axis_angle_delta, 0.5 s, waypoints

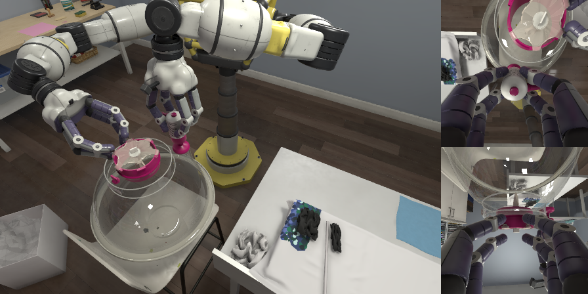R 904 -53 1096, 8 86 -50, -100 10 0, 39, tips 29 -33 234, 29 32 235, -29 32 234, -29 -33 235. L 768 104 1113, 10 -2 -99, -16 -99 0, 25, tips 31 24 234, 29 -27 234, -29 -19 233, -29 17 233. Camera 1269 477 1655, -62 -26 -74, -37 93 -2

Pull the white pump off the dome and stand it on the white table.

right position: 0.0 0.0 -0.4; rotation: -0.70 -0.72 0.01 0.3; gripper: 4.2; thumb: 0.0 0.0 0.1; index: 0.0 0.2 0.1; middle: 0.0 0.1 0.0; ring: 0.0 0.0 0.0
left position: 0.0 0.0 2.8; rotation: 0.00 -1.00 0.08 0.3; gripper: 1.0; thumb: -0.2 -2.3 -1.0; index: 0.1 3.5 -1.5; middle: 0.1 2.8 -1.2; ring: 0.1 -2.6 -1.2
